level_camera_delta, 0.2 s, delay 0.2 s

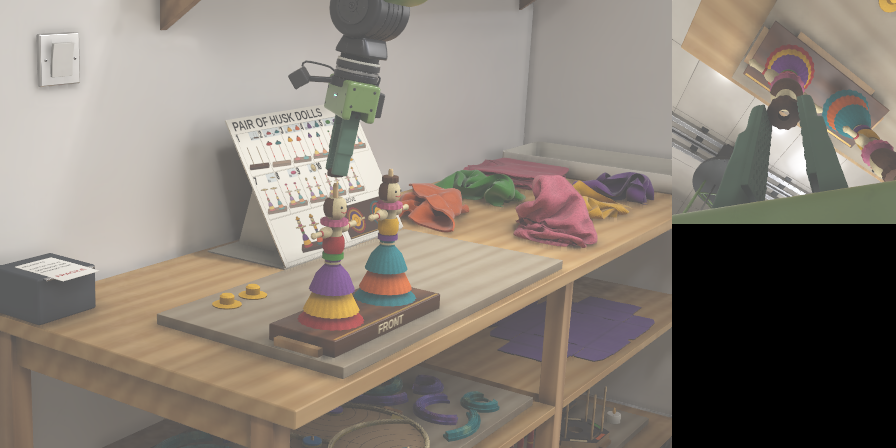R 10 322 1602, -17 98 -4, -25 0 97, 24. Camera 1389, 1 24 97, 100 -3 0

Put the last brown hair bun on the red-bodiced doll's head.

R500512500500500500495
